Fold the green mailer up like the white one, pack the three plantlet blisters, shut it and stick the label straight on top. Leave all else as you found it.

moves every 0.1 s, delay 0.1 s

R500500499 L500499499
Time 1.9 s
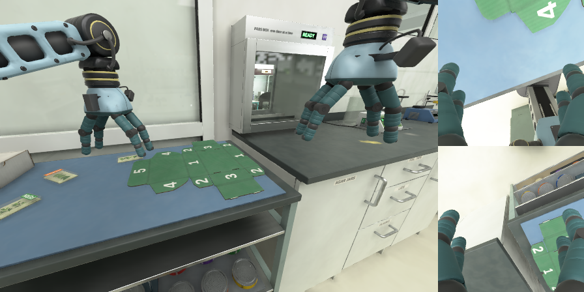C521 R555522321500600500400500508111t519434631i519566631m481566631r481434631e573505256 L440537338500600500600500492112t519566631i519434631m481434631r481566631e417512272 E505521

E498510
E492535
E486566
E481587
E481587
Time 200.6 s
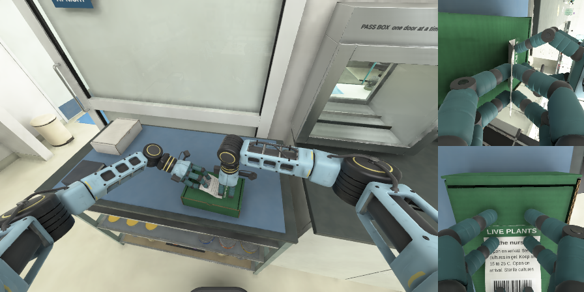C545 R508641330500600501477501403029t519477631i519523631m481523631r481477630e577576297 L486637334586547480546412489000t518507630i519496630m481495630r481506630e405591280 E500545

hold
Lt500495497i500509496m500508496r500492496
Rr500499502 Lt500499500i500499500m500499500r500499500
Lt500502500i500498500m500498500r500502500
Rr500498502 Lt500504500i500496500m500496500r500504500
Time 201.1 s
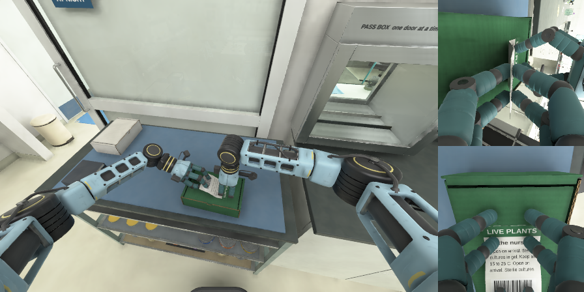C545 R508641330500600502477502403029t519477631i519523631m481523631r481477630e577576297 L486637334586547480546412489000t518508630i519495630m481493630r481507631e405591280 E500545

Rt500498501 Lt500509500i500490500m500491500r500509500
L500499500i500488500m500491500r500509500
L500499500t500505501i500488501
Li500491501r500503500
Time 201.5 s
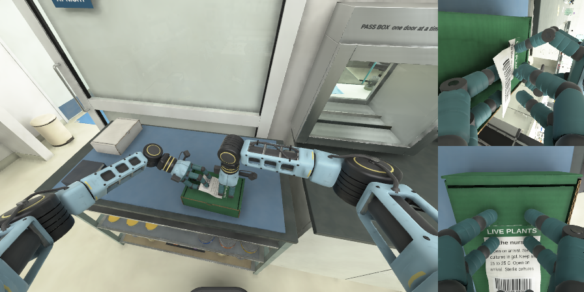C545 R508641330500600502477502403029t519477631i519523631m481523631r481477631e577576297 L486637334586547480546412489014t518516630i519485630m481485631r481515631e405591280 E500545

Rt499498501r500497502 Li500494501
hold
L497499501
L492497502i500499500
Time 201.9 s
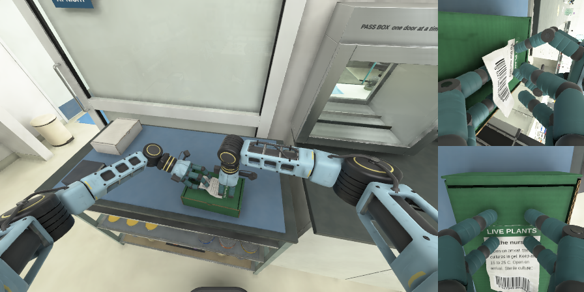C545 R508641330500600502477502403029t518477631i519523631m481523631r481477631e577576297 L486637334586547480546412489022t518517631i519479631m481483631r481517631e405591280 E500545

Rt500498501 L486496504499500500500i500501500e496494501
L482495505i500502500m500500501
Rr500497502 L471493508i500504499
Rt500497501r500496502 L459489510i500504499
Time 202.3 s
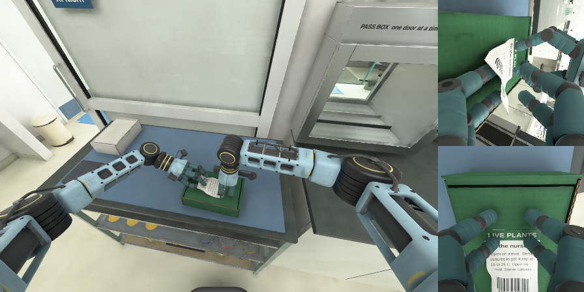C545 R508641330500600502477502403029t519477631i519523631m481523631r481478631e576576297 L482636335586547479546412490022t518517631i519479632m481483631r481517631e403590280 E500545

R500501498 L448486512
R500492498r500495502 L442484514i500502500
R491484501 L439482515
R474479506t500501500 L439478515i500501500
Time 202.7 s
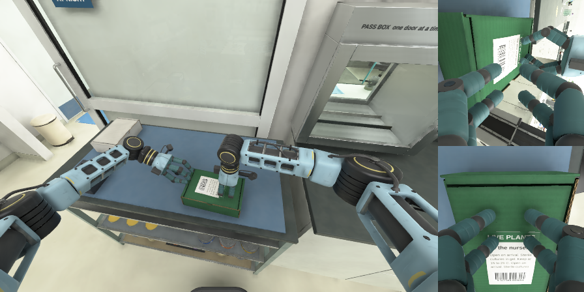C545 R508640330500600501477501403032t519475632i519523631m481523631r481475632e577576297 L467631339586547480546412490019t518517631i519482631m481483631r481517631e400587278 E500545

R458482509499500500500t500502499r500501499e456490511 L439476513
R448493510r500503498 L439474512
R453504509 L449478510
R469513506 L468485506
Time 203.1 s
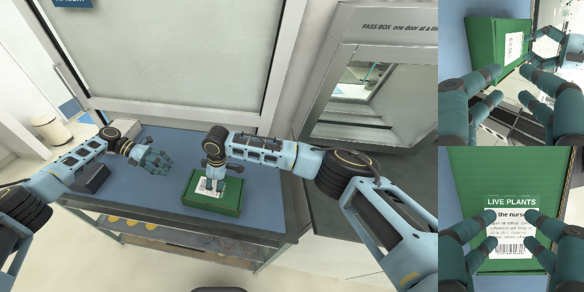C545 R496636332500600499477499403030t518476631i519523631m481523631r481476632e567574299 L447624343586547480546412490018t518517631i519482631m481483632r481517631e398582279 E500545

R486517502
R497519500
R501516499 L502498498
hold
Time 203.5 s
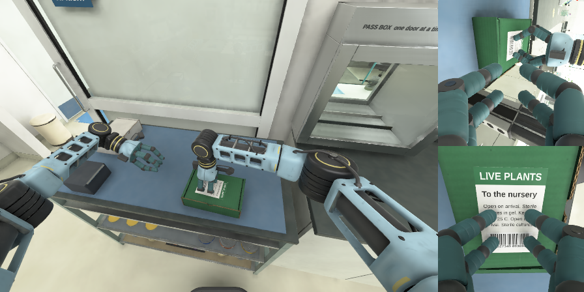C545 R490641334500600499477500403030t518477631i519523631m481523631r481477631e558576299 L441622344586547480546412490018t518517631i519482631m481483632r481517631e399580280 E500545

hold
Rr500499501
hold
Rt500500501
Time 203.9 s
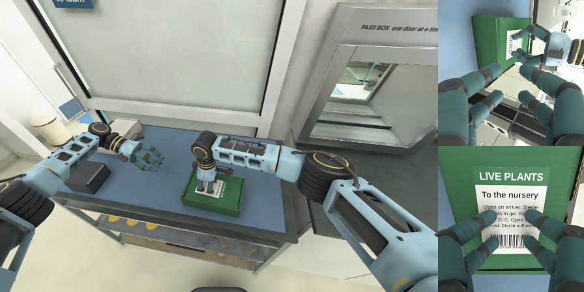C545 R490642334500600501477501403030t519477630i519523631m481523631r481477630e557576300 L441622345586547480546412490018t518517631i519482631m481483632r481517631e399580281 E500545

hold
hold
Rr500498502
Rr500497502 L501499501
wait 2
Rt500499502 L501500500
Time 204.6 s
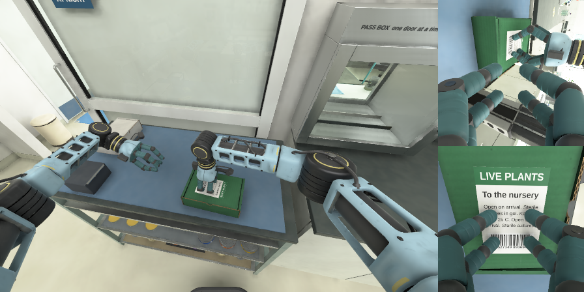C545 R489641335500600501477502403029t519477631i519523631m481523631r481478631e557576300 L441622345586547480546412490018t518517631i519482631m481483632r481517631e399580282 E500545

Rr500496502
hold
R501505499t500498501r500496501
R501492499 L501497500
R502477498 L501495500t500503500i500498500m500498500r500503500
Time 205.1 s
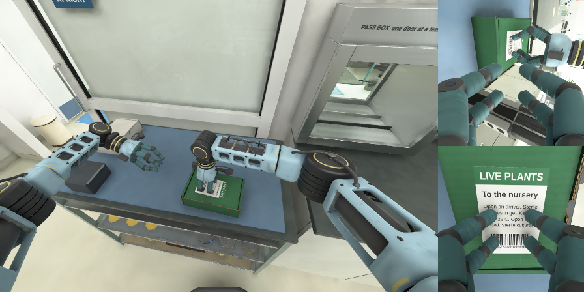C545 R489641335501600502477502403029t519477632i519523631m481523631r481477632e557576300 L441622345586547480546412490018t518517631i519482631m481483632r481517631e399580282 E500545

R506463496t500499500 L501492500
R511454491t500499499i500502500m500502500r500499499 L501491498t500506500i500495500m500494500r500506500
R516453487 L502490496t500504500
R519455486t500496499i500505500m500505500r500498499e522480503 L502491497t500505500i500495500m500494499r500505500
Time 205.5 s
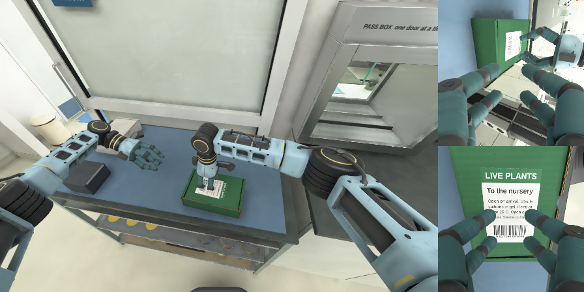C545 R491632333500600500477500403031t519475632i519523631m481524631r481474632e561573299 L441620345586547480546412490024t518520631i519480631m481480632r481520631e399579280 E500545

R526461484i500505500r500497500 L501491498t500504500i500495500m500495499r500505500e499494501
R534468481t500495500i500505500m500505500r500496500 L501492499t500505500i500494500m500495500r500505500
R542473478t500495500i500505500m500505500r500495500 L501492499t500505500i500494500m500495500r500506500
R546475476t500495500i500505500m500505500r500494500 L502492498t500505500i500494500m500495500r500505500
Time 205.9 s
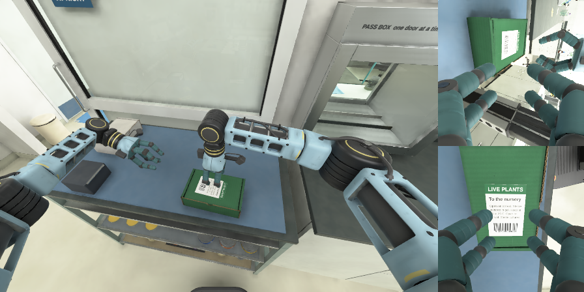C545 R498619329500600500477500403041t519471631i519528631m481528631r481472631e570567300 L441617345586547480546412490036t518526631i519474631m481474631r481526631e398578280 E500545

R548476475t500495500i500506500m500506500r500494500 L502491498t500506500i500494500m500494500r500506500
R548477475t500495500i500506500m500505500r500494500 L501491498t500505500i500495500m500494500r500505500
R548478475t500490500i500511500m500510500r500490500 Lt500507500i500493500m500492500r500508500
R545480477 Li500494500r500506500
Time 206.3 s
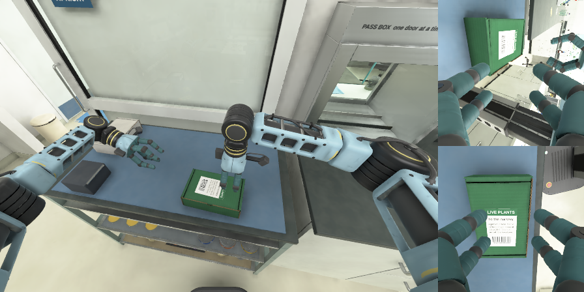C545 R512612321499600501477501403053t519465631i519534631m481534631r481466631e584565297 L441615345586547480546412490049t518533631i519468631m481468631r481532631e396577280 E500545

R533485483
hold
R508497495
hold
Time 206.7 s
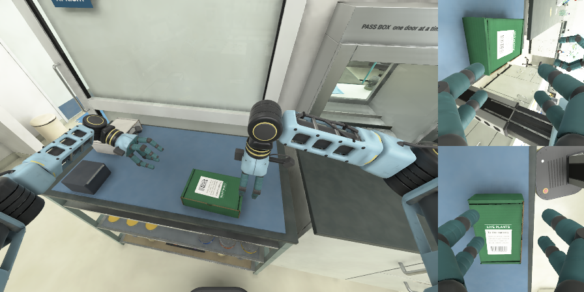C545 R523606316499600500477500403069t519457631i519543631m481542631r481458631e595563292 L441614345586547480546412490059t518538631i519462631m481462631r481538631e396577280 E500545

hold
hold
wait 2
R502499498 L502498497
hold
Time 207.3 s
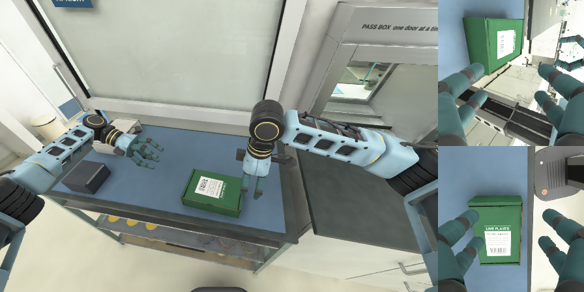C545 R524606316500600500477500403070t519457631i519543631m481542631r481458631e595563291 L441614345586547480546412490059t518538631i519462631m481462631r481538631e396577280 E500545

hold
L501499497
hold
hold
